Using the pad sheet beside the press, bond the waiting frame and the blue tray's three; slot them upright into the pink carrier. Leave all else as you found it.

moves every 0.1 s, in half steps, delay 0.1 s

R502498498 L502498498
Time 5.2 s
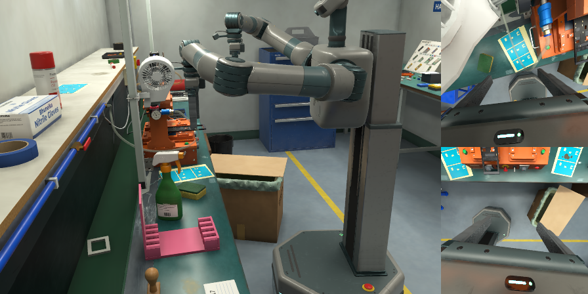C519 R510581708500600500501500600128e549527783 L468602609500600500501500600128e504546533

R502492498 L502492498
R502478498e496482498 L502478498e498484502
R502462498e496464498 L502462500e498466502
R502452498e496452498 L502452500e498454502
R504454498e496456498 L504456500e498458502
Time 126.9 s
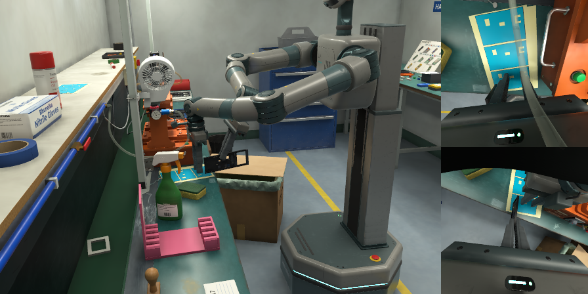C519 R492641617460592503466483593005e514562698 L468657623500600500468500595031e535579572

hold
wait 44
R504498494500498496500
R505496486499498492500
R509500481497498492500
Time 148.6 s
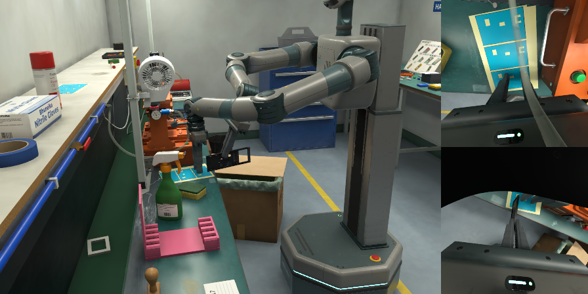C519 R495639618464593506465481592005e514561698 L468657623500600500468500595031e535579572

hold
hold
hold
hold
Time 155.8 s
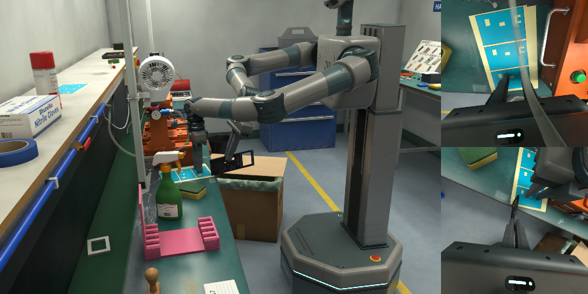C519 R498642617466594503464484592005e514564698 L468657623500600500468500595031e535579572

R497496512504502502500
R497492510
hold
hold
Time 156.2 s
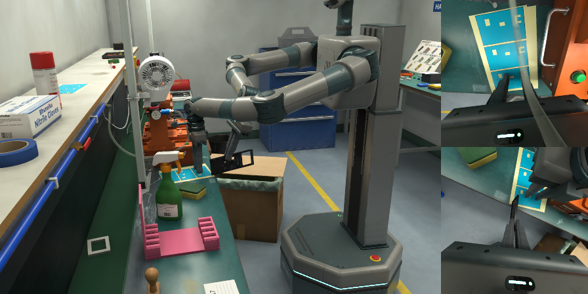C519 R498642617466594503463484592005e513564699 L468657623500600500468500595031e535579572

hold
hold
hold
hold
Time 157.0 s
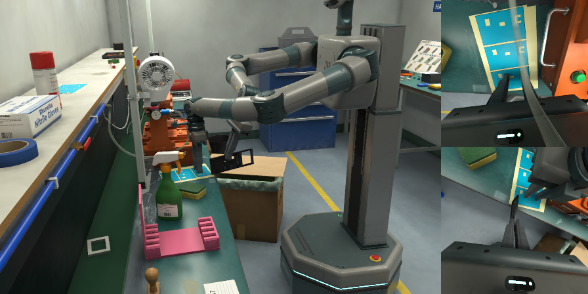C519 R498642618466594503464484592005e513563699 L468657623500600500468500595031e535579572

hold
hold
hold
hold
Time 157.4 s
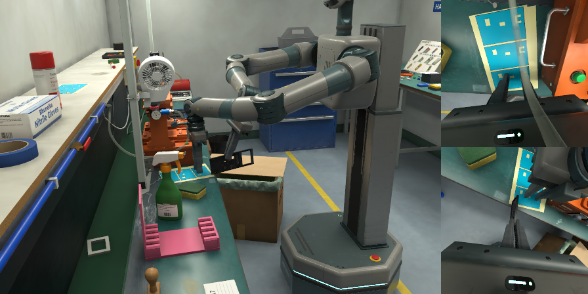C519 R498642618466594503464484592005e513563699 L468657623500600500468500595031e535579572

hold
hold
hold
hold
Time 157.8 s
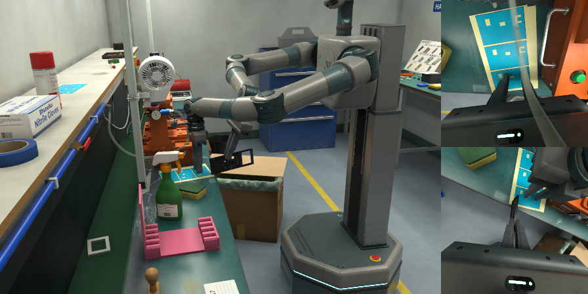C519 R498642618466594503464484592005e513563699 L468657623500600500468500595031e535579572

R502500500502504500500
R503500492500504500500
R499500486e509498481
R493498482498502498500
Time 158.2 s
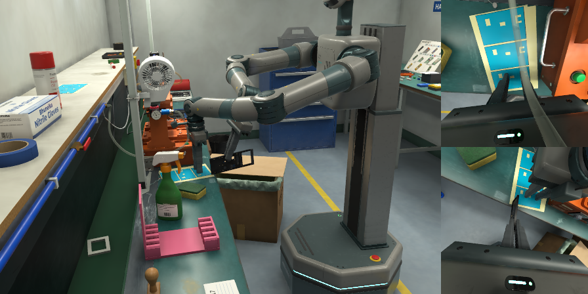C519 R498642617466594504465484592005e514563698 L468657623500600500468500595031e535579572

R485498483
R479500485
R481504491
R486506497
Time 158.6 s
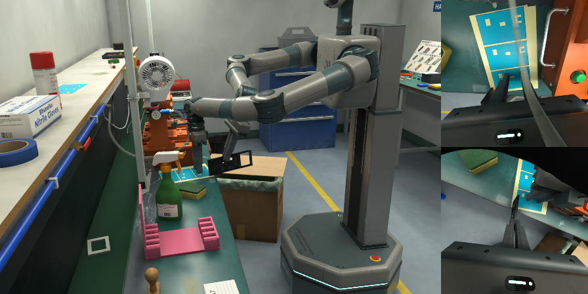C519 R496642614467594503465485592005e515563696 L468657623500600500468500595031e535579572

R492506503
R494502506
R495500512
R495498514502500500500
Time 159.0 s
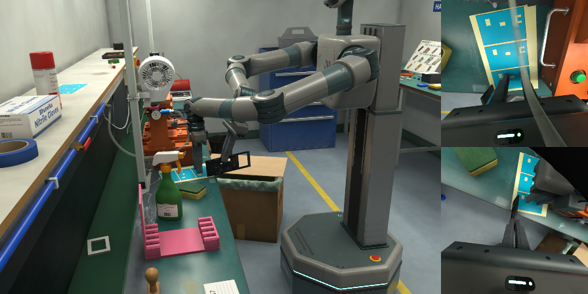C519 R494643614467594503465485592005e515564696 L468657623500600500468500595031e535579572

R495494516504500502500
R497490514
R495486514
R495486514
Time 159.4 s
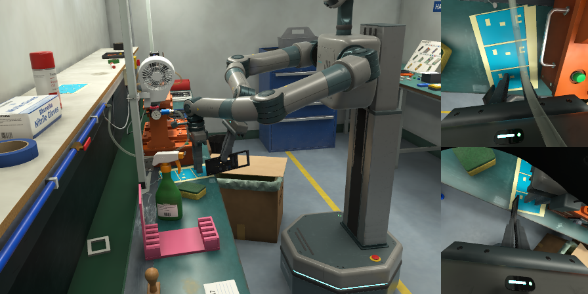C519 R493642616466594503464484592005e514563697 L468657623500600500468500595031e535579572

R497486510
R499488508498500500500
R499490508496500498500
R498492506
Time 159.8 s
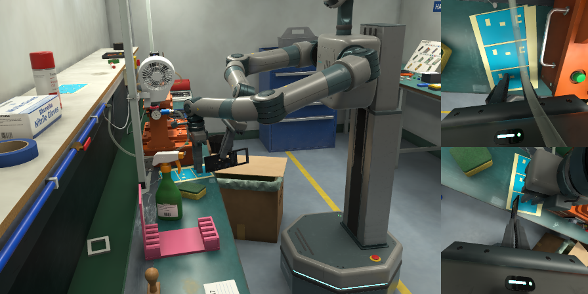C519 R493640618466594504465483592005e514562698 L468657623500600500468500595031e535579572

R498494506496500498500
R500496504
hold
hold
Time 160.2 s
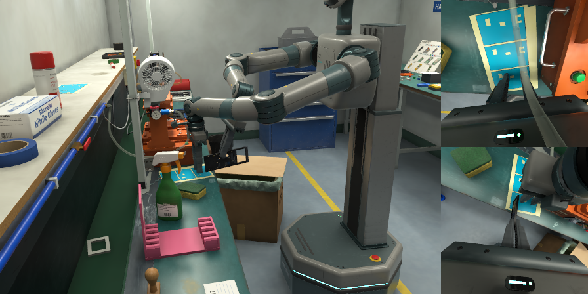C519 R493639618467594502465485592005e513562700 L468657623500600500468500595031e535579572

hold
hold
hold
hold
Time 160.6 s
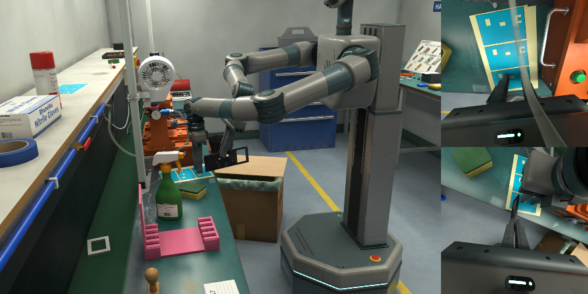C519 R493639618467594502465485593005e513562701 L468657623500600500468500595031e535579572

hold
hold
hold
hold
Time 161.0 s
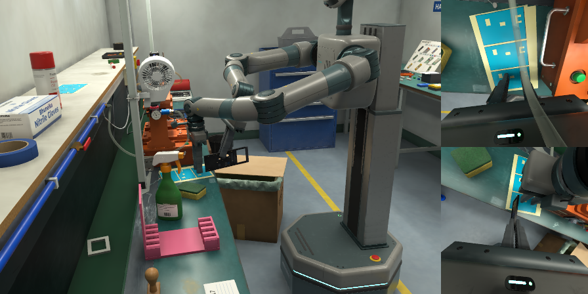C519 R493639618467594502465485593005e513562701 L468657623500600500468500595031e535579572

hold
hold
hold
hold
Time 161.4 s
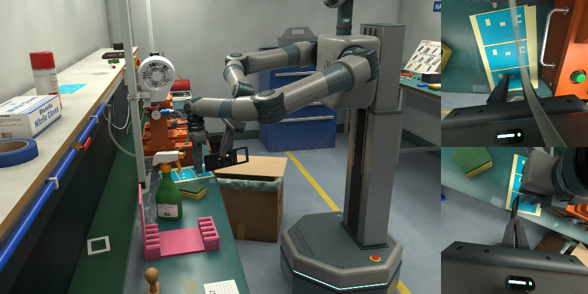C519 R493639618467594502465485593005e513562701 L468657623500600500468500595031e535579572

hold
hold
hold
hold
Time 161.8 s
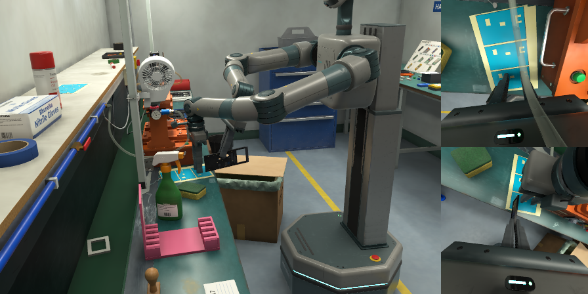C519 R493639618467594502465485593005e513562701 L468657623500600500468500595031e535579572

hold
hold
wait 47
R501502492500502496500
R505506484500502494500
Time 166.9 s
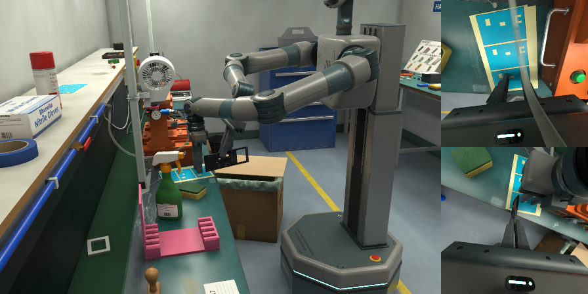C519 R493639618467594502465485593005e513562701 L468657623500600500468500595031e535579572

R506510478498502494500
R507512480
R505512486
R504512494
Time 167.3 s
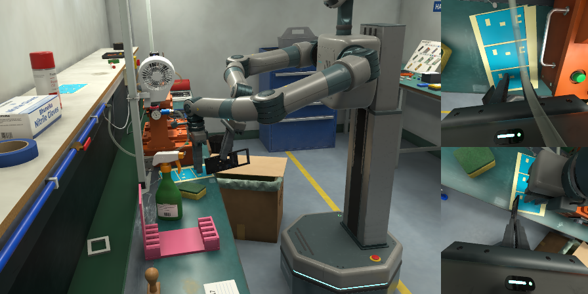C519 R493641615470595502466487593005e514563698 L468657623500600500468500595031e535579572

R502510500
R500508502
R498504506
R497504510
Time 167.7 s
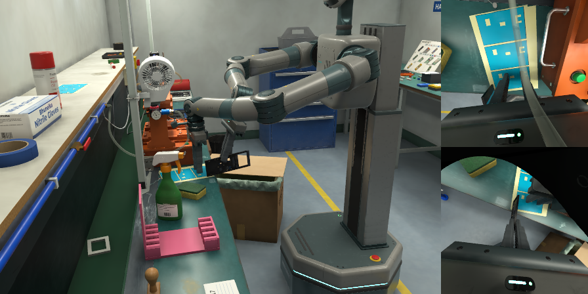C519 R494642614469595502466487593005e514565697 L468657623500600500468500595031e535579572

R495502514
R495502516
R497498514e496494506
R499494512504500500500
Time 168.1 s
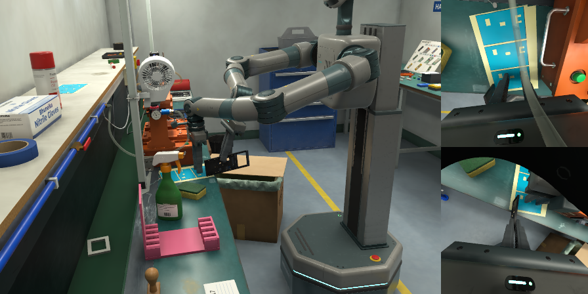C519 R493642616469595501465488593005e513565699 L468657623500600500468500595031e535579572

R499490510
R499486508
hold
hold
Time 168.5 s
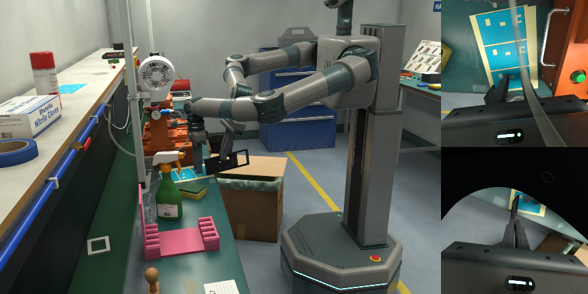C519 R493641617470595502465487593005e513563700 L468657623500600500468500595031e535579572

R500496502
hold
hold
hold
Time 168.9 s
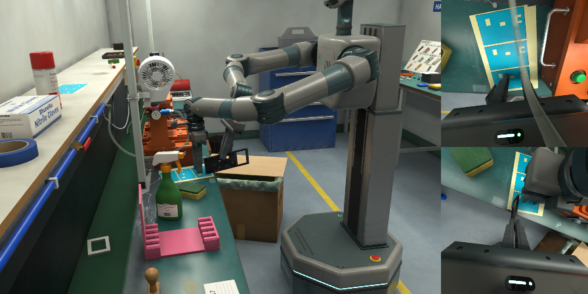C519 R493641617469595503465486593005e513563699 L468657623500600500468500595031e535579572

hold
hold
hold
hold
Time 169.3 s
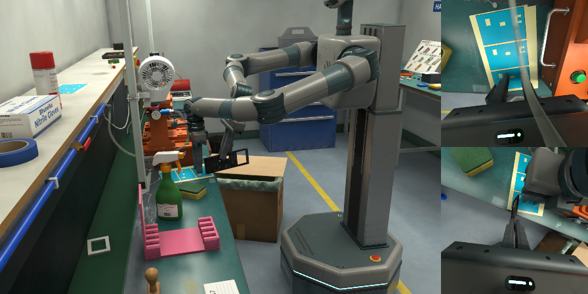C519 R493641617469595502465486593005e513563699 L468657623500600500468500595031e535579572

hold
hold
hold
hold
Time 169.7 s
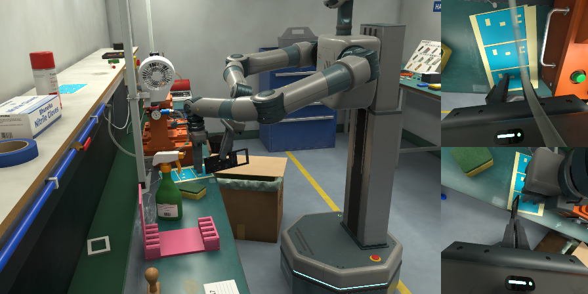C519 R493641617469595503465486593005e513563699 L468657623500600500468500595031e535579572

hold
hold
hold
hold
